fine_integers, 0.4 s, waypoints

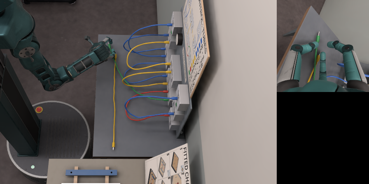R 394 285 866, 41 65 -64, 87 -7 48, 30, tips 0 -23 153, 20 12 153, -20 12 152. Base. Camera 426 -769 2428, 7 45 -89, 100 -3 6
39436,28498,86594,-18095,-20394,-12603,2992,0,-2288,15250,2013,1163,15271,-2048,1182,15205,0,0,0

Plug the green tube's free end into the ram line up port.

39382,29216,84621,-18097,-20399,-12602,3019,0,-2283,15252,2022,1186,15274,-2099,1211,15243,0,-1,0
